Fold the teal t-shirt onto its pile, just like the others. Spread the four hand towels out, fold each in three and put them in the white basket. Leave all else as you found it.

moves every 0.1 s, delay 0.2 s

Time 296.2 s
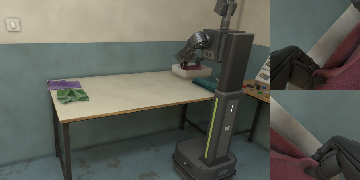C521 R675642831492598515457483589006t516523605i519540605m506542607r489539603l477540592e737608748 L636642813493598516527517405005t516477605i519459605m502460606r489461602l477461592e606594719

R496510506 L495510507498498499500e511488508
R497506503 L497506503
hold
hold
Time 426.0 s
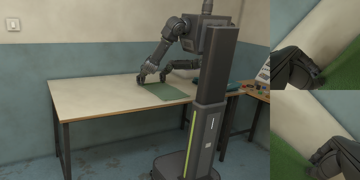C521 R571659734502600497457503590003t512526604i518541605m503541606r489539602l477540592e642592676 L524658709501600497543496410002t513476604i517462604m504461605r489461602l477460592e532593617

Rt502524491m501491495
Li501511495m500505498
Rm501491496 Lt502479493
Lm500506497
R501501499 L500502499i499512494
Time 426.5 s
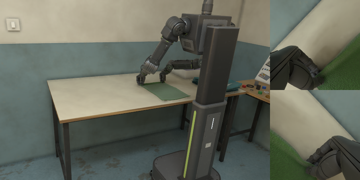C521 R571659734502600497457503590002t513526605i521539605m503540607r489539603l477540592e642592676 L524658709501600497543497410001t513475604i516461604m504462605r489461602l477460592e532593617

R502495497501500501500t502525491 L501496497501500500500
R504487495502500501500 L503489495502500501500
R506478490504500502500i495490495 L505479491504500502500t502478492m501506497
R508470486506500503500m501491495 L508471486506500503500
R511468482507500503500t502525491 L510469482507500503500e493503471
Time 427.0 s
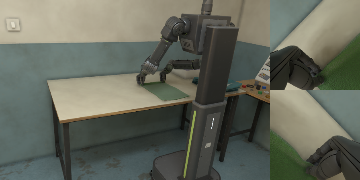C521 R572656733501600499457502590002t513526605i521540605m503541607r489539603l477540592e645594675 L524656709501600498543498410000t514474604i519461604m504462605r489461602l477460592e532593614

R512469480508500504500i497487494 L512470480508500503500e494503470
R513471478508500504500 L513472478508500504500
R515473475509500504500 L514473476509500504500
R516475472509500504500e531505479 L516476473509500504500
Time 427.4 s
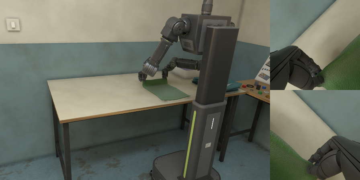C521 R575646727497600507457492590001t512527605i518541605m501541607r489539603l477540592e654597669 L527646703497600507543508410000t514474604i519461604m505461605r489461602l477460592e530595604

R518479469510500504500 L517480470510500504500
R519486467510500505500 L518487468510500505500
R520494466511500505500 L518493467511500505500
R520500465512500506500 L520500466512500506500
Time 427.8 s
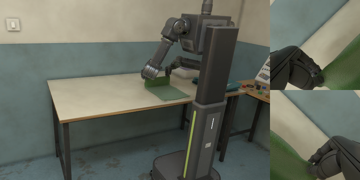C521 R580638719492598517457481588001t512527605i518541605m501541607r489539603l477540592e665599662 L532639695492598517542519411000t514474604i519461604m505461605r489461602l477460592e532595592

R520505464513500506500 L520504466513500506500
R520508465513500506500e527499463 L520507467513500506500e528499458
R519511467513500505500 L519510468513500506500e530498461
R517515470512500505500 L517514471512500506500
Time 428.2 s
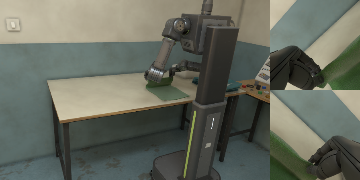C521 R587639708485594531459466585001t512527605i518541605m501541607r489539603l477540592e674599650 L538640684486594531541534415000t514474604i519461605m505461606r489461602l477460592e540596577

R516520473510500505500 L515519474510500505500
R514526475509500505500 L513525476509500504500
R512530478508500504500 L513529478508500504500i497512494
R510529482507500503500 L511529482507500503500
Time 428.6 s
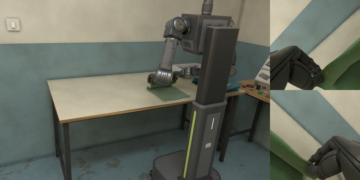C521 R592645700480589542462454580001t512527605i518541605m501541607r489539603l477540592e679598640 L543645676480589542539547420000t514474604i519461605m505461606r489461602l477460592e551595568

R507524487505499502500 L509524487
R504516492 L505516493503500502500
hold
R501503499501500500500
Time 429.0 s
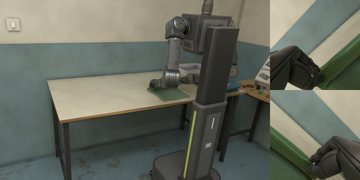C521 R594653695477585547463447577001t512527605i518541605m501541607r489539603l477540592e679598636 L546653672477585547537552423000t513473604i517460605m505461606r489461602l477460592e559595566

L500500500500500500500
hold
hold
hold
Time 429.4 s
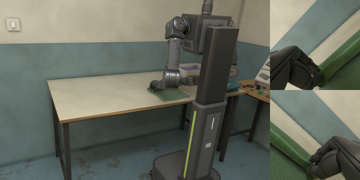C521 R595654695477585548463447576001t512527605i518541605m501541607r489539603l477540592e679598636 L546654671477585548537553424000t513473604i517460605m505461606r489461602l477460592e559595566

R500500500499500500500t503521492i498490495m502494496r500501500l499502500 L500500500499500499500t501482494i499510496m499505497r500498500l499498500
R500500500498500499500t501508497i499502500m501504499r500506500l498508501 L500500499498500499500t500493498i501496500m498494499r499491501l498490501
R500500500496500498500t501494500i500517501m502517499r500520500l499521501 L500500499496500498500t500507500i502483501m499483501r499477502l499481501
R500500499495500498500t501487500i501520500m501519499r499520500l501522500 L500500499495500498500t499512501i502480500m499481500r500477501l500480500
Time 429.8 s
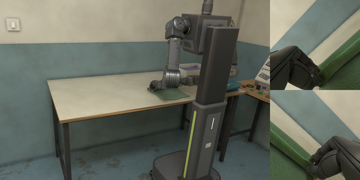C521 R595654695477585547463447577002t512528605i517543605m502543607r489541603l476543592e679598636 L546654671478585547537552423001t513473604i515458605m505460606r489459603l476458592e559595566

R501500499495500498500t500485500i500519499m501516499r501513499l502515499 L500500499495500498500t499514501i501482499r501486499l501487499
R501500499495500498500t500491500i500509499m501509499r501508499l501507499 L500501499495500498500t500508500m499489499r501494498l501494499
R501500499495500497500t500497500l501503499 L500500499495500498500t500502500i500496500m500494500l501495499
R500500499494500497500m500501500 L501500499495500498500
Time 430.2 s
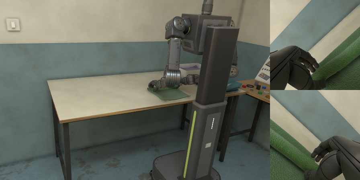C521 R595654694479588543462453579035t513515604i518563605m503562605r489560602l476564592e680598636 L546654671480588542538547421033t512484604i518437605m503440605r489438603l476438592e559595566

R500500499495500498500t500501500 L501500499495500498500i500501501m500499500
R500500500496500499500 L501500499496500498500i500501500
R501500500498500499500
hold
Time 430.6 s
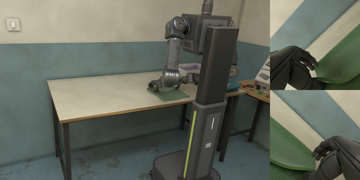C521 R595654694482591538460458582036t513515604i518563605m503563605r489563602l477566592e680598636 L547654671482591537540542418035t513484604i518437606m503437605r489436602l477435592e557595566

hold
R500500499
hold
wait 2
R502500495498500499500 L502500496498500499500
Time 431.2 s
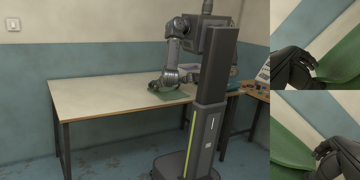C521 R595654694482591537460459582035t513516604i518563605m503563605r489563602l477566592e680598636 L547654671482591537540541418035t513484604i518437605m503437605r489436602l477435592e557595566

R505499490495500498500 L505499490495500498500
R509498482492500497500 L508499482492500497500
R511497476490500496500 L512498475490500496500
R513497469489500495500e514493491 L514496469489501495500
R514495466488500494500e515492491 L517495465488500494500
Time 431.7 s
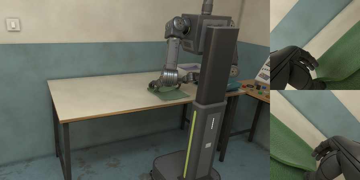C521 R597654690484594532459465584035t513516604i518563605m503563605r489563602l477566592e682597634 L548654667484594532541535416035t513484604i518437605m503437605r489436602l477435592e555593563

R515493461487500494500e516491488 L518492461487500493500
R515490458487500494500e515491486 L520491458487500493500
R516492457488500494500 L520492456488500494500
R516495458490500495500 L520495457490500495500
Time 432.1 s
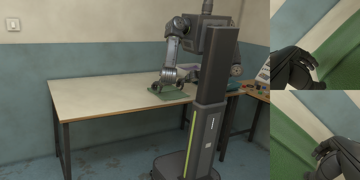C521 R602652679490598519458479588035t513516604i518563605m503563605r489563602l477566592e687594631 L554652655491598519543521412035t513484604i518437605m503437605r489436602l477435592e552589556

R516501460492500496500 L518500459492500497500
R516505463494500497500 L517505463493500498500e502484480
R514508470496500498500 L514508469e503487484
R511508477497500499500 L511508477497500499500e503491489
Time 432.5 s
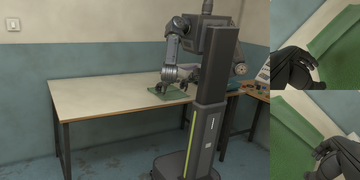C521 R607651665496600508457491590035t513516604i518563605m503563605r489563602l477566592e692590625 L561651641496600508543509410035t513484604i518437605m503437605r489436602l477435592e553583548

R507506486 L507506486e503494493
Le502497497
hold
hold
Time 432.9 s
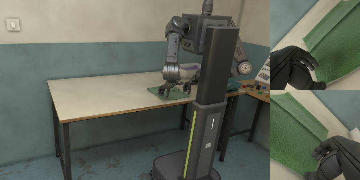C521 R611653657497600505457494590035t513516604i518563605m503563605r489563602l477566592e694588622 L564653634497600505543506410035t513484604i518437605m503437605r489436602l477435592e553580545

hold
R500507500 L500507500
R501513500 L500513500
R501516500 L500515500
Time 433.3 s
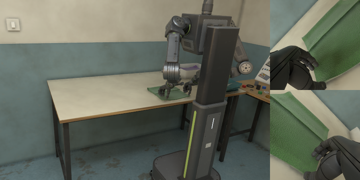C521 R611654657497600505457494590035t513516604i518563605m503563605r489563602l477566592e694588622 L564654633497600505543505410035t513484604i518437605m503437605r489436602l477435592e554580545

R501514500 L500513500
R501510501 L500510500
R500506501 L500507500
R500504501
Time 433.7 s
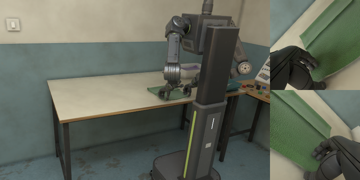C521 R611658657497600505457494590035t513516604i518563605m503563605r489563602l477566592e693589622 L564658633497600505543506410034t513484604i518437605m503437605r489436602l477435592e555582546

L500504500
Lt500501500
hold
Rm501500500
hold
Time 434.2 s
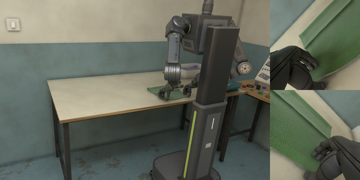C521 R611659657497600505457494590035t513516604i518563605m504563605r489563602l477566592e692589622 L564658633497600505544506410034t512484604i518437605m503437605r489436602l477435592e555582546

Rt500504500i500496500m500495500r500495500l500495500 Lt500496500i500504500m500505500r500505500l500506500
Rm500496500
Ri500496500m500496500r500495500l500495500 Li500504500r500505500l500505500
Rt500505500i500496500m500496500r500495500l500495500 Li500504500m500505500r500505500l500505500
Ri500496500m500496500r500495500l500495500 Lt501496500i500504500r500505500l500505500
Rt500505500i500496500m500496500r500495500l500495500 Li500504500m500504500r500505500l500505500
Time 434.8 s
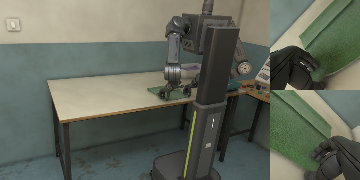C521 R611659657497600505457494590030t513516605i518559605m504559605r489557602l477559592e692589622 L565658633497600505543506410029t512483604i517440605m503441605r489442602l476441592e555582546

Rt500506500i500496500m500496501r500495500l500495500 Lt501495500i500504500m500504500r500505500l501505500
Ri500495500m500496501r500495500l500495500 Li500504500m500504500r500505500l501505500
Rt500506500i500495500m500496500r500495500l500495500 Lt500495500i500504500m500504500r500505500l500505500
Rt500507500i500495500m500495500r500495500l500495500 Lt500495500i500505500m500504500r500505500l500505500
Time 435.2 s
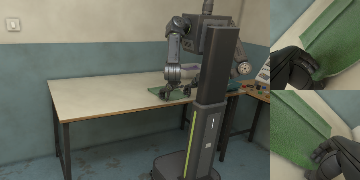C521 R611658657497600505457494590022t513520605i518555605m504554605r489551602l477553592e692589622 L565658633498600505543506410023t512481604i517445605m503446605r489449602l477448592e555582546

R500504500500500499500t500507500i500495500m500495500r500495500l500495500 Lt500494500i500505500m500504500r500505500l500505500
Rt500507499i500494500m500496500r500495500l500495500 Lt500494500i500505500m500504500r500506500l500505500
Rt500508499i500494499m500495500r500495500l500495500 Lt500494500i500505500m500504501r500506500l500505500
Rt500507499i500494499r500495500l500495500 Lt500494500i500505500m500504501r500506500l500505500
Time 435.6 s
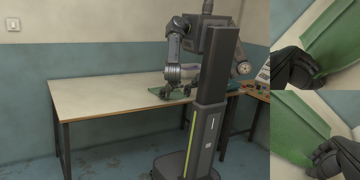C521 R611658657497600505457494590012t513525605i518550606m504549605r489545602l477547592e692589622 L565658633497600505543506410014t512477605i517449605m503450605r489455603l477454592e555582546

R501504500i500499500m500495500r500495500l500495500 Lt500493500i500506500m500505500r500505500l500505500
Rt499506500m500496501l500496500 Lt500491500i500507500m500506500
Rt499507500m500496501 Lt500490499m500506500
Rt499508499m500501500 Lt501488497i500506498m500503499l501500500
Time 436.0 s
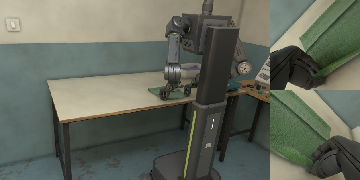C521 R611658657497600505457494590005t513529605i518547605m503545605r489539602l477541592e692589622 L565658633497600506543506410009t512475606i517453607m503453606r489461603l476460592e555582546

Rt500508498i500497499m500498499l500501500 Lt502479493i499511496m501507497
Rt501516494i499491497m500495498l501500500 Lt503471489i499515494m501509496
Rt502523490i499487495m500492497 Lt503471488
Rt502525489i499486495
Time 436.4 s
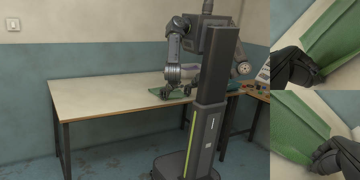C521 R611658657497600505457494590003t513531606i518548606m503545605r489539602l477540592e692589622 L565658633497600505543506410003t513472606i518458605m503454606r489462603l477460592e555582546

Rt502523490m501493497 Lt502473489
Rl499500500 Lt501473489
hold
Lm501509496
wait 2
R499497502498500499500 L498499502498500499500
R498488505497500498500 L496492504497500498500
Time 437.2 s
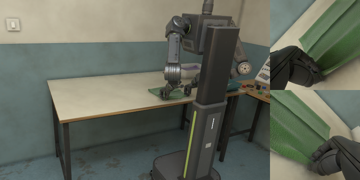C521 R611658657497600505457494590000t513533605i517547606m503544605r489538602l476540592e692589622 L565658633497600505543506410001t515471606i520459605m503454606r489462603l477460592e555582546

R496478510496500498500e502502509 L495483509496500498500
R494470514495500498500e501503512 L494475512495500498500m500505498
R492468517494500498500 L494472515494500498500i496513494
R491469520494500497500 L493473517494500497500
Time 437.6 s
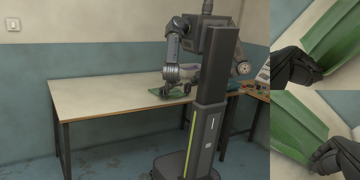C521 R610653659499600502457498590000t513533605i517547606m503543605r489538602l476540592e693590624 L563654635499600502544502410000t513468605i521458606m504459604r489462603l477460592e552582547

R490470523495500497500 L491474520495500497500t503476490
R488471526495500497500e483511511 L489476522495501497500
R486473529495500498500e475512502 L488478524495501498500
R485477531495500498500e467513496 L488481526495501498500
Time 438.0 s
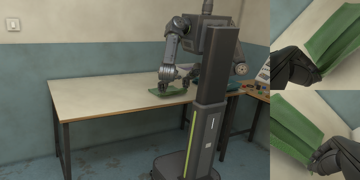C521 R607643666502600496457505590000t513533605i517547606m503543605r489538602l476540592e690592628 L561645641503600496544495410000t510468605i514456606m503460604r489462603l477460592e547585551

R485485533495500498500e463513497 L488486528495500498500
R485492534495500497500e464514507 L487493529495500498500
R485499536495500497500 L486498530494500497500
R484503537494500497500 L486502531494500497500
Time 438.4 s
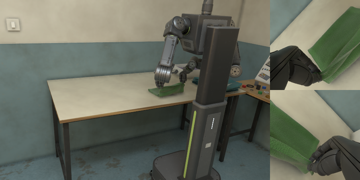C521 R602637676505599490457511590000t513533605i517546606m503543605r489538602l476540592e678597628 L557640649505599490543489410000t511468605i514456606m503460604r489462603l477460592e544590560

R484506537494500497500e463510521 L486504531493500497500
R485508535494500497500e458508511 L487507529494500497500
R486512530495500498500e461506509 L488510526494500497500
R487517527495500498500e469504514 L489514523495500498500
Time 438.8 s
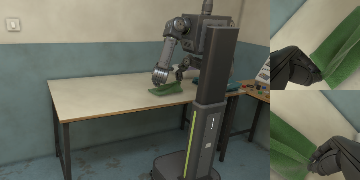C521 R597639688509598483458519589000t513532605i517546606m503543605r489538602l476540592e666600635 L552641659508598483542481411000t511468605i514456606m503460604r489462603l477460592e542594572

R489524524496500498500 L490519520496500498500
R491529522496500498500 L492523518496500498500
R493529517497500499500 L494523515
R495525513498500499500 L496520510498500499500
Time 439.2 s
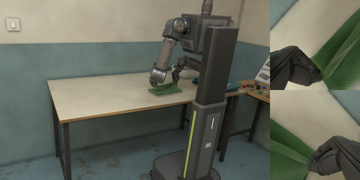C521 R592646696511597477458525587000t513532605i517546606m503543605r489538602l476540592e657601640 L549647666511597477542475413000t511468605i514456606m503460604r489462603l477460592e541597581

R498516507 L498513505
hold
hold
hold
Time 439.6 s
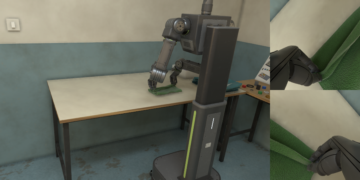C521 R591652699512596475458528587000t513532605i517546606m503543605r489538602l476540592e655602643 L547652669512596475541472413000t511468605i514456606m503460605r489462603l477460592e541598584

R501500500
hold
Rt502520491i500490496m500496498r500502500l500502500 Lt504479491i502513495m501502498r500498500l499498500
R500500500500500501500t501506497i500501499m500506500r499509501l498509501e504500504 L500500500500500501500t502494497i503501499m500492501r499488502l496490501
R500499500501500501500t500489499i500513500m500513500r498523502l499521501e507500507 L500499500501500501500t501510499i502486500m500482501r499479500l498480501
Rt499483500i499514500m501517501r499521500l500522500e509500509 Lt500517500i501482500m500480501r499481500l500481500
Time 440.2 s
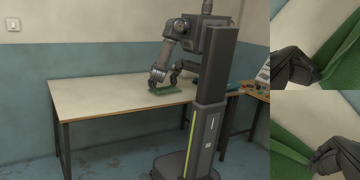C521 R591652699512596476458527587000t513532605i518546606m503543605r489539602l476541592e655602643 L547652669512596476541473413000t512468605i516456606m503458605r489461603l477459592e541598584

R500499500502500501500t499481500i499515500m501512500r501515499l502515499 L501499500502500501500t500518500i500482499m500485500r501489499l502486499
R501499500502500501500t500489500i500508500m500509500l502507499e509500508 L501499500502500501500t500510500i500490499r501492499
R500499500502500501500t500497500i500503500r501503499e509499508 L500499501502500501500i500497500l501496499
R500499500502500501500e510499510 L500499501502500501500
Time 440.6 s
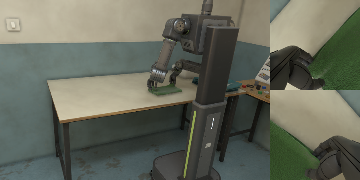C521 R591652700511597477458526587032t512516605i517562606m504559605r489562603l476563592e657602646 L547652669511597477542474413033t512483605i518438605m503438606r489441603l476438592e541598584

R500499501502500501500e509499509 L500499501502500501500
Re508499509 L500499500502500501500
R500499500501500501500
hold
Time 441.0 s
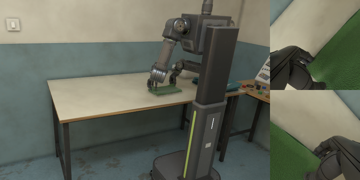C521 R591652700510597479458523588036t513515605i517563606m503563605r489564602l477565592e660601649 L547652670510597479542476412035t512485604i518437606m503436605r489436602l476435591e541598584

R501500499 L501500500
hold
hold
hold
hold
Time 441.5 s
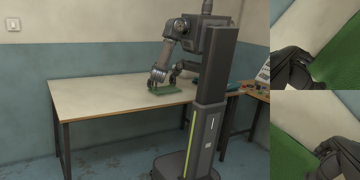C521 R591652700510597480458522588036t513515605i517563606m503563605r489564602l477565592e661601650 L547652670510597480542477412035t512485604i518437606m503436605r489436602l476435591e541598583

hold
L500499499
R501499498 L501499498
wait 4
R498498503t500495500i500505500m500505500r500505500l500505500e501499508 L498498506t500505500i500495500m500495500r500495500l501496500
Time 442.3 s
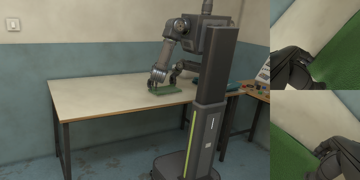C521 R591652700510597480458523588036t513515605i517563606m503563605r489564602l477565592e661601649 L547652670510597480542477412035t512485604i518437606m503436605r489436602l476435591e541598583

R497497507l500506500e501498514 L495496512
R495495510501500500500e500498518 L492494519501500500500
R494494511502500501500m500502500r500502500e500498517 L492494521502500501500r500498500l500497500
R494494509e501498515 L494494519
R495495506503500501500e502498512 L497495514503500501500
